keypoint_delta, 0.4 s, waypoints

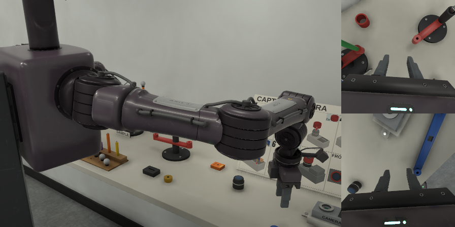R 302 546 822, 1 99 11, -3 11 -99, 39. L -165 518 1399, 52 85 9, 16 0 -99, 42. Base. Camera 1483, -1 33 94, 100 3 0

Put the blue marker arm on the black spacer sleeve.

R550517442516507476484497481 L500500500 B500500500
